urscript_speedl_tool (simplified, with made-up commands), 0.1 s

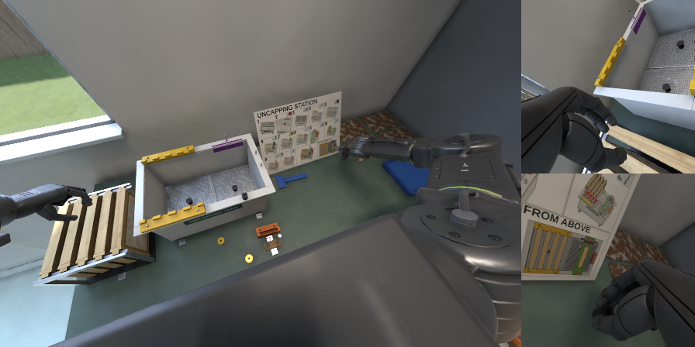R 402 660 519, 0 100 0, 40 -1 92, 10, tips 13 27 104, 20 47 105, 5 51 105, -9 35 48, -18 35 43. L -461 421 161, 0 100 0, -26 0 -96, 27, tips 12 -20 105, 20 -59 105, 5 -59 105, -8 -34 56, -17 -33 50. Base. Head -19 57. Camera 717, 0 84 54, 100 0 0

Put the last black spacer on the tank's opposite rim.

right: speedl(in_tool([0.150, -0.094, -0.142, 0.00, -0.01, -0.31]), a=5)
right: rq_move(255)
right: set_thumb([0.005, 0.014, -0.005])
right: set_index([-0.005, -0.011, -0.005])
right: set_middle([0.002, -0.009, -0.008])
right: set_ring([0.000, 0.000, 0.000])
right: set_little([0.000, 0.000, 0.000])
left: speedl(in_tool([0.000, 0.000, 0.000, 0.00, 0.00, 0.00]), a=5)
left: rq_move(169)
left: set_thumb([0.000, 0.000, 0.000])
left: set_index([0.000, 0.000, 0.000])
left: set_middle([0.000, 0.000, 0.000])
left: set_ring([0.000, 0.000, 0.000])
left: set_little([0.000, 0.000, 0.000])
set_base([0.000, 0.000, 0.00])
set_head([0.00, 0.00])
